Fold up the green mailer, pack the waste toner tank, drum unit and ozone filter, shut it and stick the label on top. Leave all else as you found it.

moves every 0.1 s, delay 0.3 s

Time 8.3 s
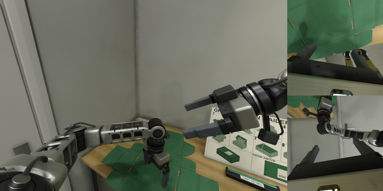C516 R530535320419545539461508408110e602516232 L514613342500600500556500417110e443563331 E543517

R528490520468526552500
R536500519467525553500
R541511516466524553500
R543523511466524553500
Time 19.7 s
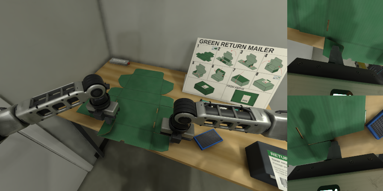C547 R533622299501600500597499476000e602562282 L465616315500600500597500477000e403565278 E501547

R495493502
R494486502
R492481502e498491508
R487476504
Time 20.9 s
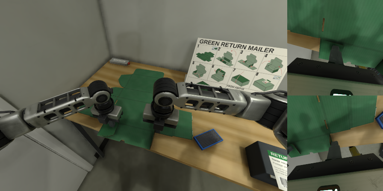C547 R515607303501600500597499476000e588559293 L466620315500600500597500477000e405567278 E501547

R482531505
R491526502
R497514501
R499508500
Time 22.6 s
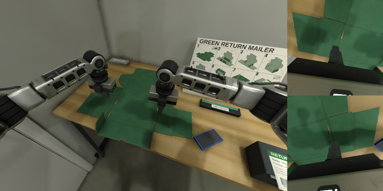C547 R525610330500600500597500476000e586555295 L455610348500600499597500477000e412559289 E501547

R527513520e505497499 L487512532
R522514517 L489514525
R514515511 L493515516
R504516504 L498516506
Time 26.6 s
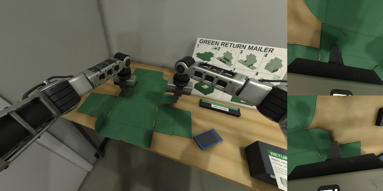C547 R543615348501600500597499476000e590553295 L478620364500600500597500477000e445556301 E501547

R460500510
R463506511 L501507500
R466513510 L500504500
R470520509e467502504 L500501500
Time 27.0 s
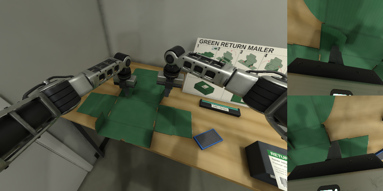C547 R529606352500600500597500476000e581550299 L478620364500600500597500477000e445556301 E501547

R478528507 L500500500
R485531505
R493523502
R498511500
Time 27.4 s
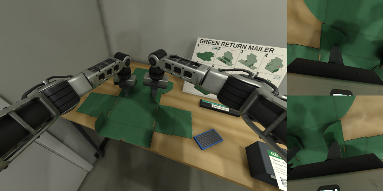C547 R515613355500600500597500476000e565551302 L478619364500600500597500477000e445556301 E501547

R499508500
hold
hold
hold
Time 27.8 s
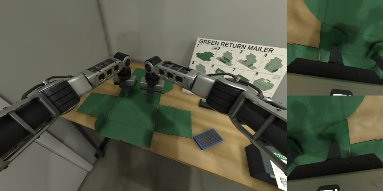C547 R512620356500600500597500476000e558554302 L478619364500600500597500477000e445556301 E501547

hold
R499505500 L499498501
R499488500 L500482501
R498469499500498500500 L500466499500502500500e487487504
R498463493500488500500 L498467489500514500500e476490500
R497473486500476500500 L494479477500527500500e468499495
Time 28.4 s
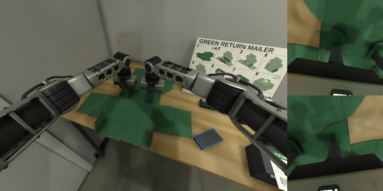C547 R512620356500600500597500476000e558553302 L478619364500600500597500477000e444556301 E501547

R495486480500465500500 L491491469500537500500e464506491
R493495476500457500500 L490498464500543500500e463507488
R494499474499453500500 L491500462499545500500e466505487
R494500475499456500500 L491500465499542500500e471502488
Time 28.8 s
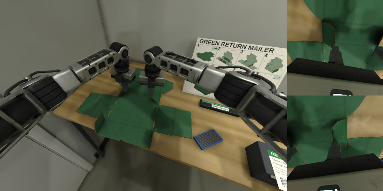C547 R511607353500600500600500495000e563549303 L477606359500600501590500457000e434553300 E501547

R497500485500474500500 L495501478499526500500
R499500495500491500500 L499501492499509500500
hold
L500501501
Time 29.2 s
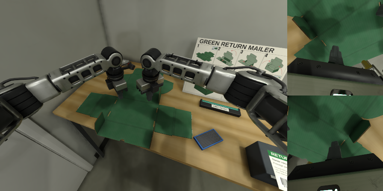C547 R509606342500600500581500559000e569549302 L473605343500600501545501411000e419555295 E501547

L500500501500500500500
R498504498500495501540 L499502492504505499540
R496512493502483503540 L496507475511514498540
R494519487504473505540 L494510460517521498540
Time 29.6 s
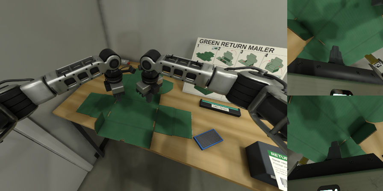C547 R508606340500600500576500565000e570549302 L472605341500600500538500408000e418555294 E501547

R492522484504468506540e513510494 L494510453520525497540
R493523486504469506536e511509494 L495510451521527497540
R494521489503476505500 L496511449521528497529
R497519493501485503500 L498512453519525497500
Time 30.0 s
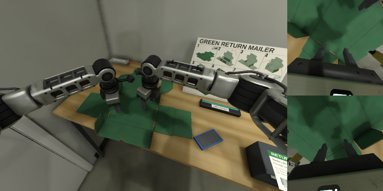C547 R507610337495600502559501581058e572552301 L471608331503599515520514403058e407558286 E501547

R498517496500493501500 L500519474511515498500
R500515499 L502524497
R500510501500500501500 L503517511
R500510501500500500500 L503506515
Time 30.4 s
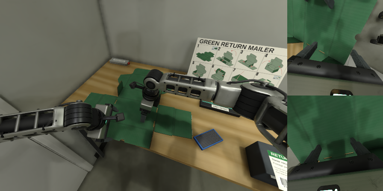C547 R504620332487599503525500597094e576556299 L469613310519589541483545412110e390558267 E501547

L502501510
hold
hold
hold
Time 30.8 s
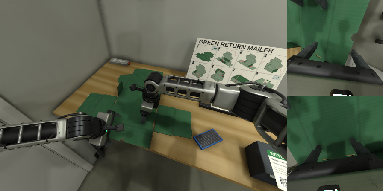C547 R504621332486599503523500597094e575557299 L470620312521588543479547414110e391561266 E501547

hold
L499501502
hold
L499501502
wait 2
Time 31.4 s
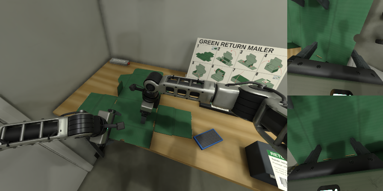C547 R504621332487599503523500597094e575557299 L471620312521588543479547414110e391561267 E501547

L500500501
L500495503
L500488505
L501481507498500500500
L502475511496500501500
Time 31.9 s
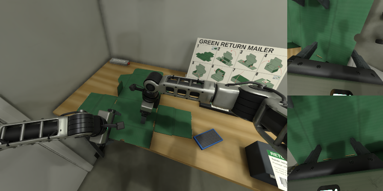C547 R504621332487599503523500597094e575557299 L470619313521588543479547414110e391561267 E501547

L504475517492500502500
L506479523488500503500
L507486528487500503500
L509492531487500503500
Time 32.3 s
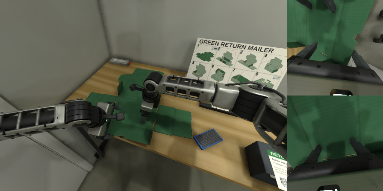C547 R504621333487599503524500597094e575557299 L471611315520590538479542412110e392558270 E501547

L509498532487500503500e526493528
L508503530487499503500
L504513520486499504500
L502522508485500504500
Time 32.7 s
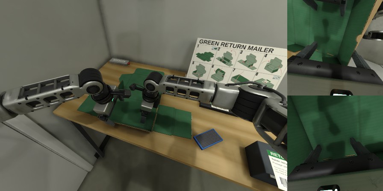C547 R504621333486599503524500597094e575557299 L474605326515597517476520405110e400554282 E501547

L500529503491500502500
L500532502
L500530502499499500500
L500525502498500501500
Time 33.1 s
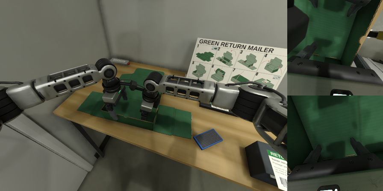C547 R504621333486599503524500597094e575557299 L475611332510599495476498403110e411554291 E501547

L500514502
L500510501
hold
hold
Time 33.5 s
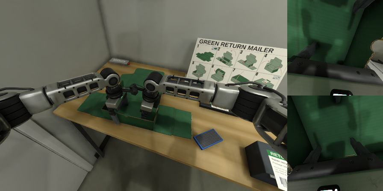C547 R504621333486599504524500597094e575557299 L475621333509599494476496403109e414559291 E501547

R502494503499500499500 L500509500497500500491
R504480509499501499500
R508479524499501498500 L499509500496500501500
R513490534497501496500
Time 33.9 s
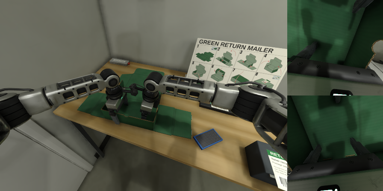C547 R504621333486599503524500597094e575557299 L475621333509599496476498403109e414559291 E501547

R514497539496500495500
R514499540496500495500
R513499536496500495500
R512499533497500496500
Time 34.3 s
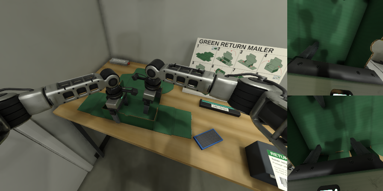C547 R508614344491600500525502597094e572552301 L475621333510599496476498403101e414559291 E501547

R514499523498500497500
R518500508
R523501498
R526502494e535500498
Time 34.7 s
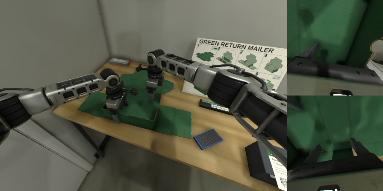C547 R514614359497600494525507597094e557548303 L475621333510599496476498403101e414559291 E501547

R520501495
R509501497
R501501498
hold
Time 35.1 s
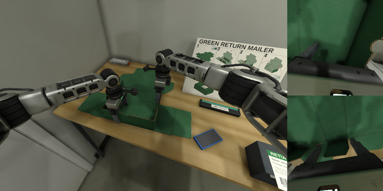C547 R524614358498600494525506597094e565548303 L475621333510599496476498403101e414559291 E501547

hold
hold
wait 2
R499502502
hold
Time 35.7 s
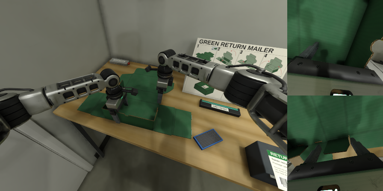C547 R525613357498600494525506597094e569548303 L475621333510599496476498403101e414559291 E501547

R500502501
hold
hold
R500501499
R499501496
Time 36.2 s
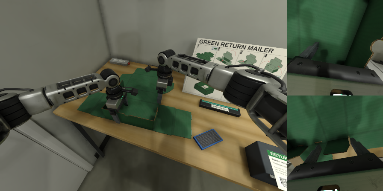C547 R525614357498600494525506597094e568548303 L475621333510599496476498403101e414559291 E501547

R499498496
R499494497
R498489493
R496484488
